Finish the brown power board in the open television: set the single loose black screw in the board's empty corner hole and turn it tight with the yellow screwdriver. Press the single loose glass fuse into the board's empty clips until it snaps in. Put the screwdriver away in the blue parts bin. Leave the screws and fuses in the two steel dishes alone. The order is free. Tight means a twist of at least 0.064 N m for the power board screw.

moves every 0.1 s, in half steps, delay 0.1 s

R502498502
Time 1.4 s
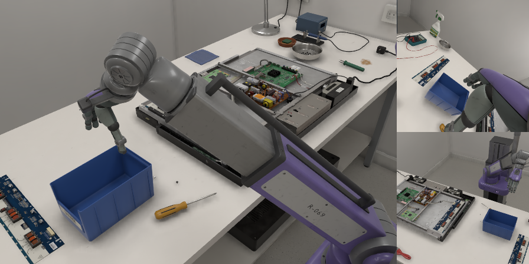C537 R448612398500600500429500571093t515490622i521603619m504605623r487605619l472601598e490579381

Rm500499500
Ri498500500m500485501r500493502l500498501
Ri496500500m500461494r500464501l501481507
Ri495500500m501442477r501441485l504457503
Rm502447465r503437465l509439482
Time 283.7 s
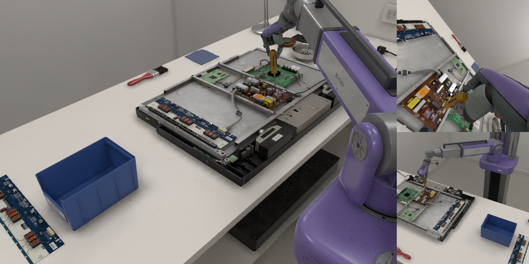C537 R564639553518598508427508568002t516530622i516563622m507532570r492529564l483530557e580589508

R518488508494504511500
R528490518489506517500
R531494528483508518500
R536498535480510521500
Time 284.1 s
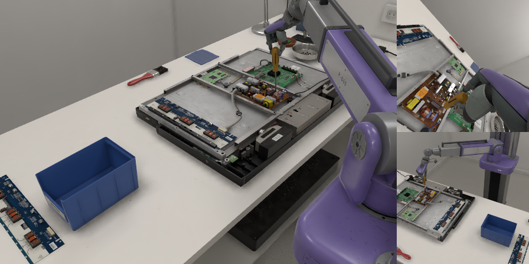C537 R568637556510600502429506570002t516530622i516563622m507532570r492529564l483530557e587588515

R540500536478512523500t503532484
R542502534478512523500
R538504535478510521500
R538508535478510521500
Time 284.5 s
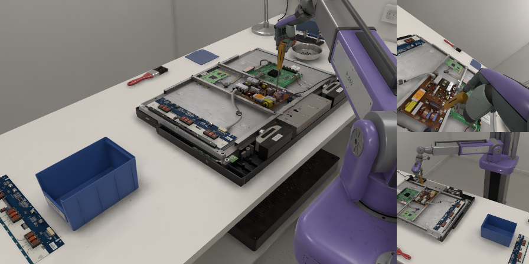C537 R576638564491598483434507575002t514530621i516563622m507532570r492529564l483530557e600589529

R538512535477512519500
R535512529479510519500
R530512526481508516500
R525512519484506514500
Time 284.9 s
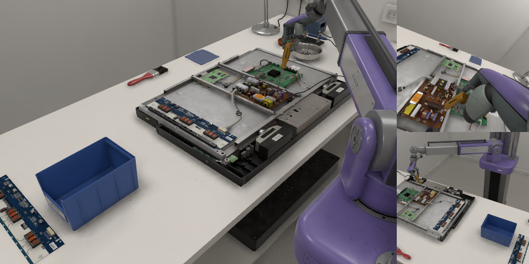C537 R583640571476592469439510578002t514530621i516563622m507532570r492529564l483530557e612594541

R515508513490506508500
R505502505495504503500
hold
hold
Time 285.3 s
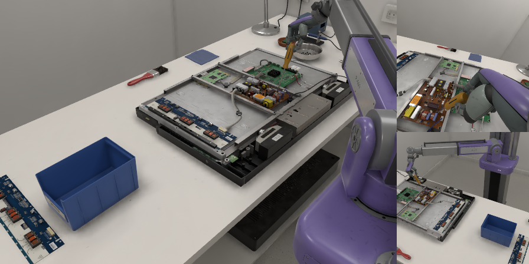C537 R585642572472589465441512580002t514530621i516563622m507532570r492529564l483530557e615596545

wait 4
Rt506532485
hold
hold
R500498498
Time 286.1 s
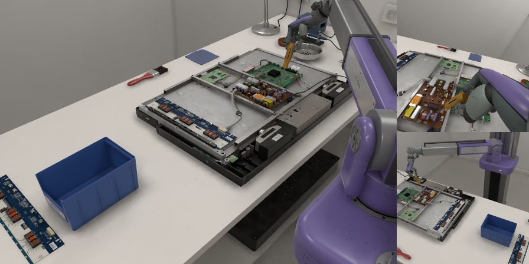C537 R585642572472589465441512580002t515530622i516563622m507532570r492529564l483530557e615596544

hold
hold
R500496498
R500492498
R497492497
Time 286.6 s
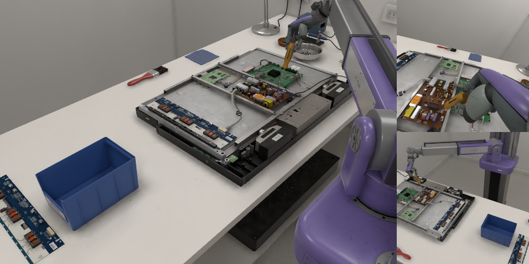C537 R585641572472589465441512580002t515530622i516563622m507532570r492529564l483530557e615596544

R495494495
R495498495
R495500497
R495500497
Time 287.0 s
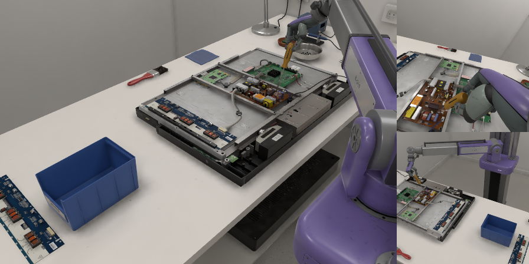C537 R584641572472589465441512580002t515530622i516563622m507532570r492529564l483530557e614596544

R498500498
R500500498
hold
hold
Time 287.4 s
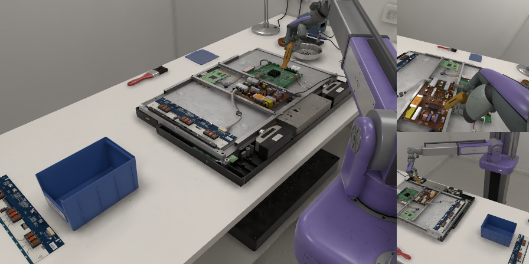C537 R584642572472589465441512580002t515530622i516563622m507532570r492529564l483530557e614596544

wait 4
R502500498
R502500500
R502500502
R502498500
R502498500
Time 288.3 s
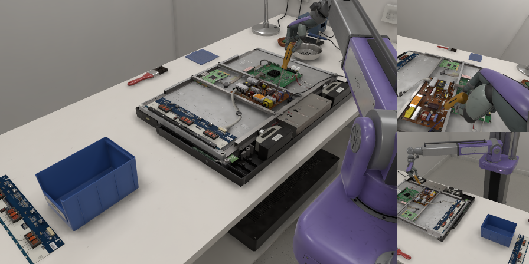C537 R584642572472589465441512580002t515530622i516563622m507532570r492529564l483530557e614596544

hold
hold
R500498498
R500500498
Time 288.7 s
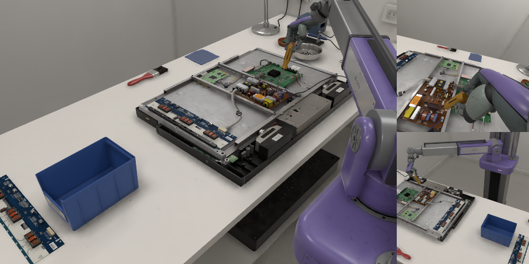C537 R584642572472589465441512580002t515530622i516563622m507532570r492529564l483530557e614597544

hold
hold
R499498496
hold
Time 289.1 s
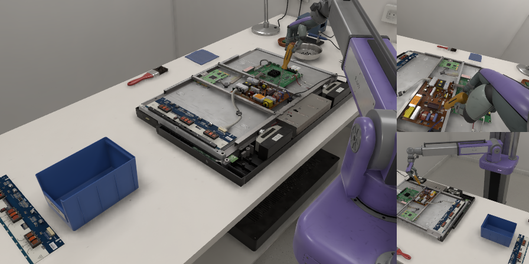C537 R584643572472589465441512580002t515530622i516563622m507532570r492529564l483530557e614597544

hold
hold
R500498498
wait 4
R498498500
hold
hold
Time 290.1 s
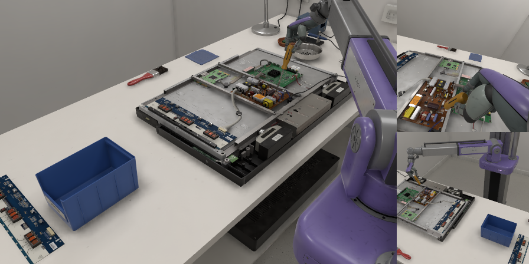C537 R584643573472589465441512580002t515530622i516563622m507532570r492529564l483530557e614597545

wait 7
R504498499500500502500
hold
hold
hold
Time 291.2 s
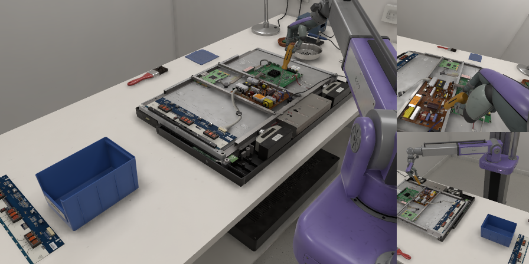C537 R584643573471589465440512580002t515530622i516563622m507532570r492529564l483530557e615597545

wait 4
R499498496
hold
hold
R502498498
hold
R500498498
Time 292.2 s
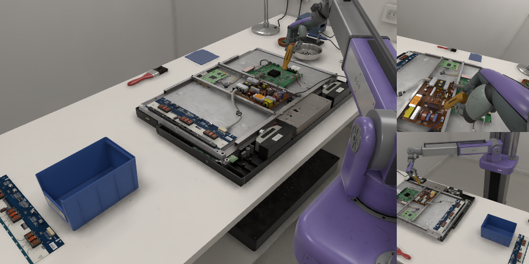C537 R584643572471589465441512580002t515530622i516563622m507532570r492529564l483530557e615597544

R500500498
hold
hold
Rt506532485i506469488
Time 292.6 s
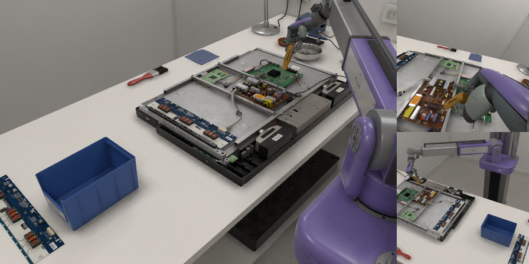C537 R584643572471589465441512580002t515530622i516563622m507532570r492529564l483530557e615598544

hold
hold
hold
hold
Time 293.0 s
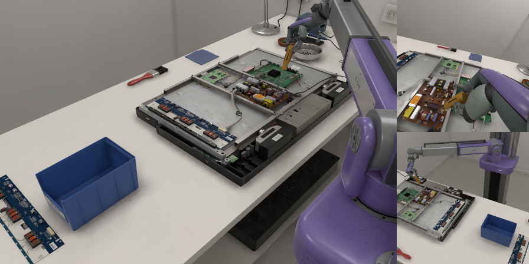C537 R585643572471589465441512580002t517531622i516563622m507532570r492529564l483530557e615598544

hold
R498496498
R497494497
R497492497
R497490497
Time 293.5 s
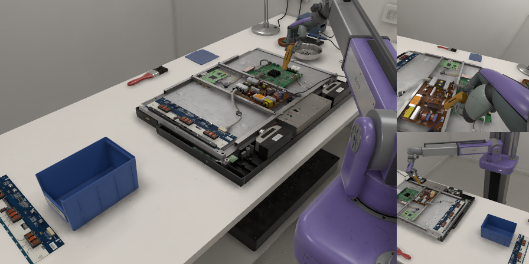C537 R584643572471589465441512580002t517531622i516563622m507532570r492529564l483530557e615597544

R498488498
R500488500
R503490505
R504492511
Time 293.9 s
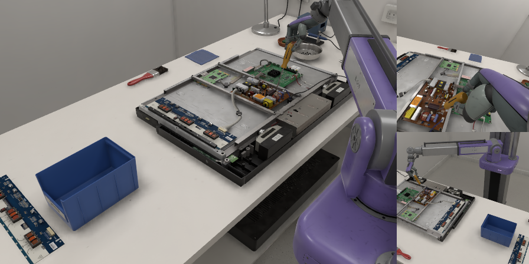C537 R584641572471589465440512580002t517531622i516563622m507532570r492529564l483530557e615596545

R507496515
R509500514
R506504511t503531484i506468487
R505506505
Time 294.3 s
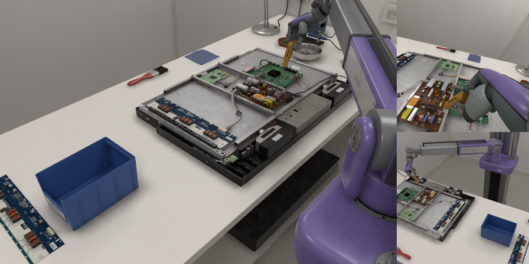C537 R586641576471589465440512580002t517530622i516563622m507532570r492529564l483530557e616596548

R502508502
R502506500
hold
hold
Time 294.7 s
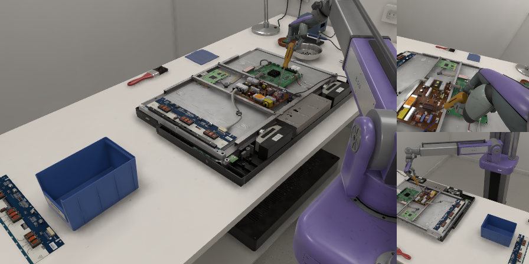C537 R586643577471589465440512580002t516530621i516563622m507532570r492529564l483530557e616597549

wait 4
R502500498
hold
R502500498
R501498496
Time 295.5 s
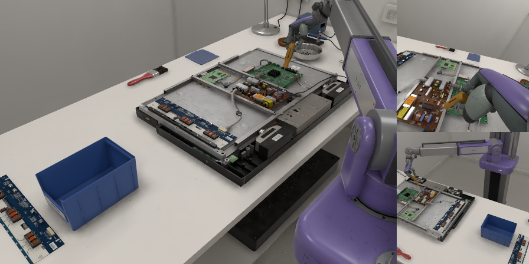C537 R586643577471589465440511580002t516530621i516563622m507532570r492529564l483530557e617598549

R503498495
hold
hold
hold
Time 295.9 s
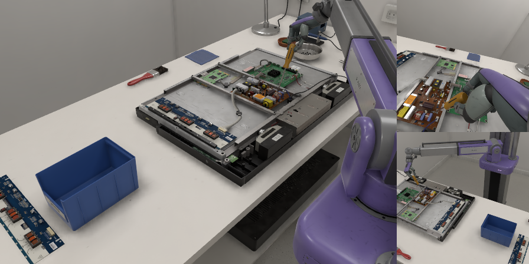C537 R587643576471589465441512580002t516530621i516563622m507532570r492529564l483530557e617598548

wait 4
R500496498
R498494498t503531485
R498490498
R496488499
R494486493
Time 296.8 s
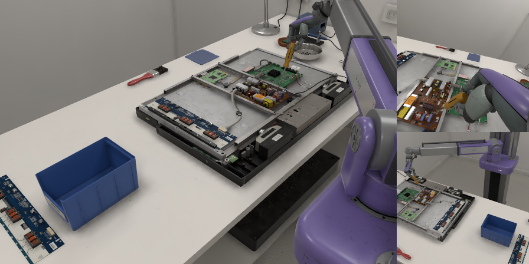C537 R586642576471589465441512580002t516530621i516563622m507532570r492529564l483530557e617597548

R493488487
R492492481
R492496481
R495500485
